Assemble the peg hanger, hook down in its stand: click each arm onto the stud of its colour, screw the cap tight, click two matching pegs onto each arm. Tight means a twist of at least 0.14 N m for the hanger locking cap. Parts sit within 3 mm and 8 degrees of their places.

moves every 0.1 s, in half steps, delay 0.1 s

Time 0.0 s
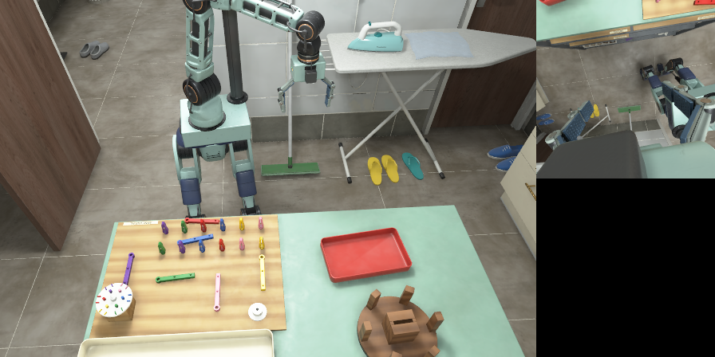C547 R527703517500600500401500483138e448625555

hold
R500496500
R500482500e500482500
R500466500e500464500
R500454500e500456500
R500448500e500458500
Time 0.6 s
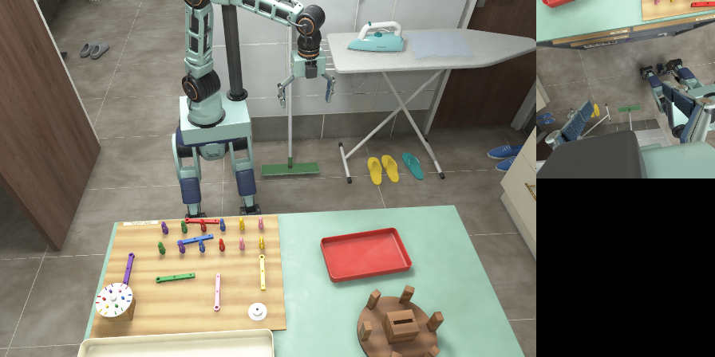C547 R527697517500600500401500483138e448619555

R500454500e500460500
R500458500e500460500
R500460500e500460500
R500462500e500460500
R500464500e500458500
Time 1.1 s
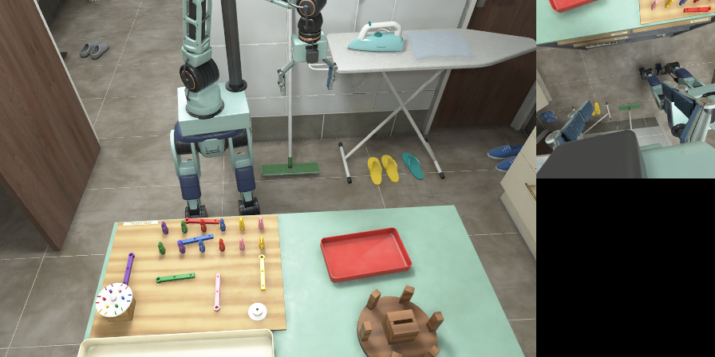C547 R527686517500600500401500483138e448610555

R500472500e502458500
R500486500e500474500
hold
hold
hold
